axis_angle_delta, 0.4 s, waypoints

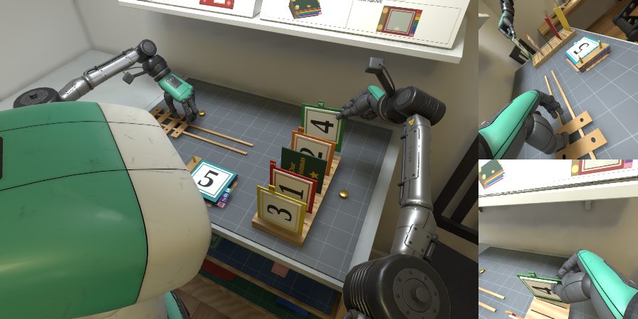R 683 127 190, -28 61 -74, 91 42 0, 0, tips 15 39 124, 16 54 125, 6 45 63, -10 42 56, -22 41 51. L 441 538 55, 0 1 -100, -43 90 1, 33, tips 15 -23 124, 23 -71 125, 6 -71 125, -10 -41 66, -22 -39 60. Base. Camera 142 -237 667, 38 59 -71, 81 -59 -6

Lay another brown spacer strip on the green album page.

right position: -3.4 4.3 4.5; rotation: 0.20 0.66 -0.72 11.9; thumb: 0.2 1.3 -0.5; index: 0.2 -1.3 -0.5; ring: 0.0 0.0 0.0; little: 0.1 -0.1 0.1
left position: 0.0 0.0 -2.8; rotation: -0.42 -0.90 0.06 0.4; gripper: 3.3; thumb: 0.0 0.0 0.0; index: 0.0 0.0 0.0; middle: 0.0 0.1 0.0; ring: 0.0 0.0 0.0; little: 0.0 0.0 0.0
base: 0.0 0.0 0.0
